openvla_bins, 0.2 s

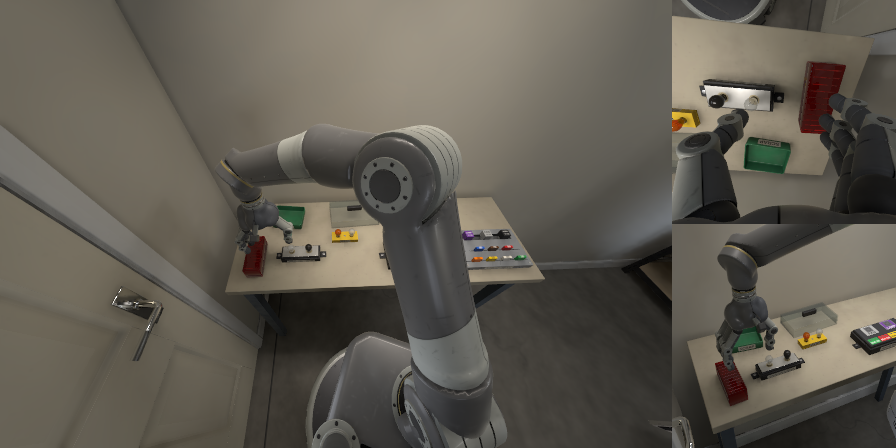R -219 50 732, 0 61 79, -100 6 -5, 99, tips 0 -62 179, 30 68 180, 0 61 181, -30 68 180. Base. Camera 729, 0 -62 -79

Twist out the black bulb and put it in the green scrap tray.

128 128 128 128 128 128 255 128 118 126 128 149 118 128 139 126 128 149 118 128 128 128
